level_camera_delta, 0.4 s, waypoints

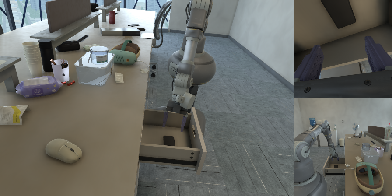R 174 591 751, -12 93 -36, 96 2 -27, 76. Camera 1221, 4 51 86, 100 -8 0

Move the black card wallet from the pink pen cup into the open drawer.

R498371505492564508500
